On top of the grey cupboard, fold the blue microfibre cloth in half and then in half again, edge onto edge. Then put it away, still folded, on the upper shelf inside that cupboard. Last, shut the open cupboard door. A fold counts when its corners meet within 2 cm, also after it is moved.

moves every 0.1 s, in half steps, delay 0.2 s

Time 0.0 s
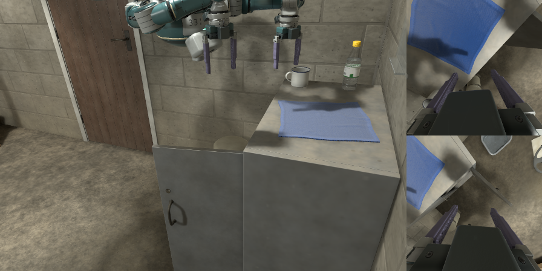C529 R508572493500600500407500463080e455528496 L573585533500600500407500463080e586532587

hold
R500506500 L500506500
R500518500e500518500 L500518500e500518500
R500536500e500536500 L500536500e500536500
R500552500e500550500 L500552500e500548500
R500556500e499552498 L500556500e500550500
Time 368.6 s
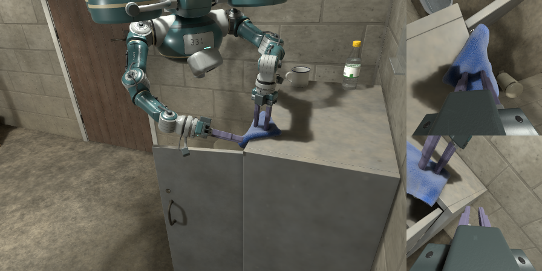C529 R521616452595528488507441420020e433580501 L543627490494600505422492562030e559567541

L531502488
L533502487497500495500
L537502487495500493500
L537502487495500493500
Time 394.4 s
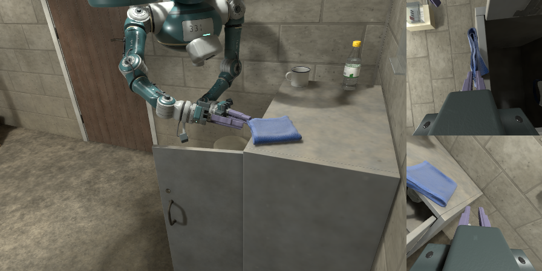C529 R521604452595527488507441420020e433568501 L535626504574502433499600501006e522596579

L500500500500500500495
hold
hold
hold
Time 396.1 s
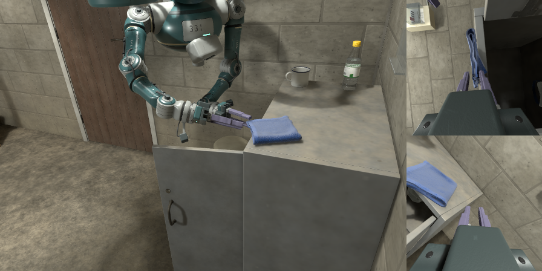C529 R521604452595527488507441420020e433568501 L535627504574501432499600501027e522595578

L500510500
L497506495
L493502493
L492500488
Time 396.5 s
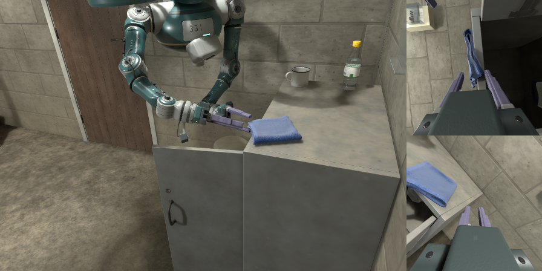C529 R521604452595527488507441420020e433568501 L535630504574501432499600501050e520595577

L494498487500500500491
L496494491
L498492497500500500483
L498492501
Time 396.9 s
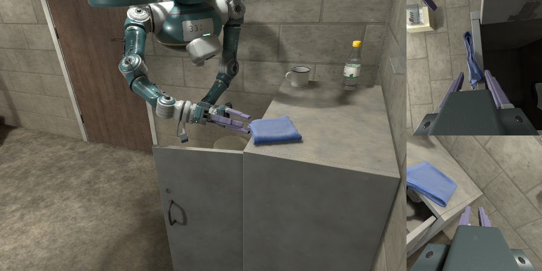C529 R521604452595527488507441420020e433568501 L533630502574501432499600501050e519594575

L498492501500500500482
L498490501
L498490501500500500491
L501492502
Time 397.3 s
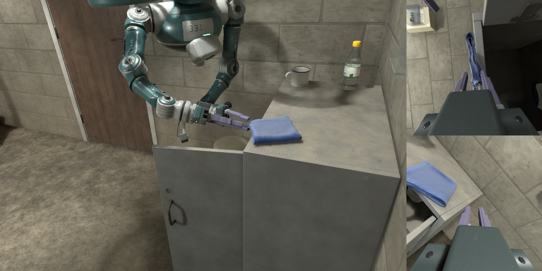C529 R521604452595527488507441420020e433568501 L533628501574501432499600501027e519595575

L500494500
hold
L500498500
hold
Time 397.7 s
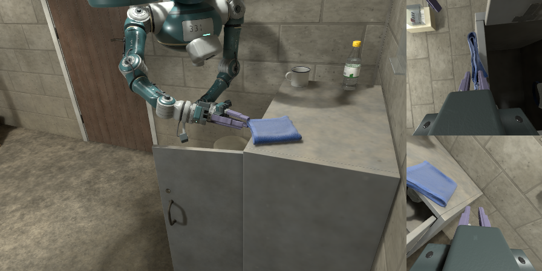C529 R521604452595527488507441420020e433568501 L533627502574502432499600501018e520595576

L500500500500500500491
L500500500
hold
hold
hold
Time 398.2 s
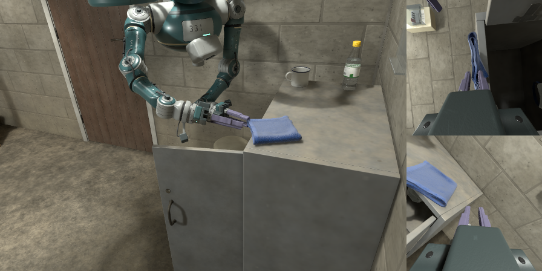C529 R521604452595527488507441420020e433568501 L533626502574502432499600501013e520595576

hold
L500500500500500500495
hold
hold
hold
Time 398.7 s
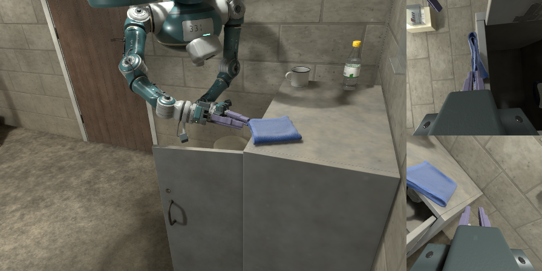C529 R521604452595527488507441420020e433568501 L533626502574502432499600501004e520595576

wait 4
R515504521502496510497 L502494499
R529508546508490522493 L503490498
R542510564510486529500 L505484497
R543510570513484533489 L505484497
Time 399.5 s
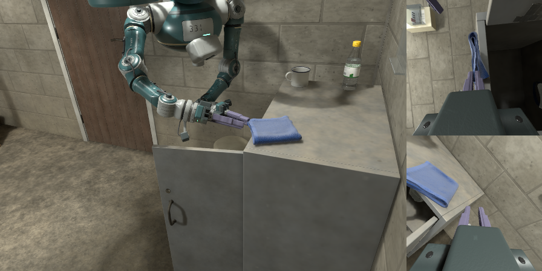C529 R523604454594531490511442419020e433568501 L533626501574502432499600501004e520595577

R544512574514484534500 L508488497
R542512575514484534496 L509492496
R542512575514482534500 L513496494
R541510574514482534495 L513498494
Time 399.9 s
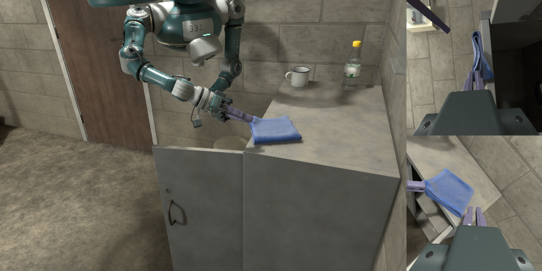C529 R531606467586551503530453417004e435559496 L534623501574502432499600501004e523595578

R539510570513484533500 L513502494
R537512567509488530500 L509504496
R534520559504492527500 L505508497
R531524552500496522500 L502508499
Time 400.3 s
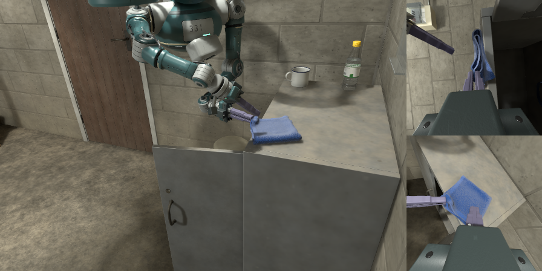C529 R539609481572568517548469418000e447550495 L537623500574501432499600501004e524595577

R525526543497500517500 L500506500
R521522537495500513500
R513514523 L500502500
hold
